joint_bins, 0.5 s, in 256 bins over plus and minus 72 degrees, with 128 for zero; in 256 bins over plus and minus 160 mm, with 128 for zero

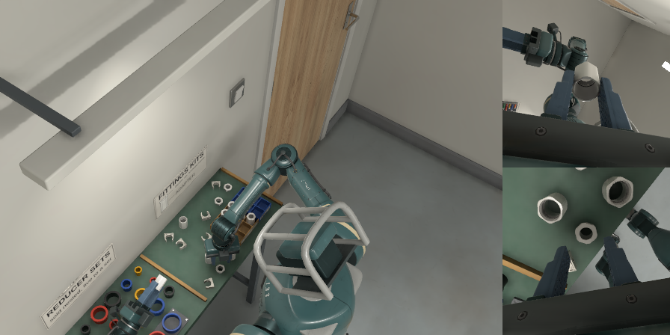R joints 94 31 -112 116 -96 71 -50, 371 -96 77, 1 -1 -100, -70 -71 0, 41. L joints 45 54 -70 84 6 72 161, 443 150 199, -1 -94 34, 19 33 92, 29. Torso joints 477. Base. Camera -111 683 1764, 29 -55 -78, -83 -55 8

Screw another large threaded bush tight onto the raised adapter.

120 124 121 121 119 120 129 95 128 128 128 129 128 128 128 56 126 128 128 128
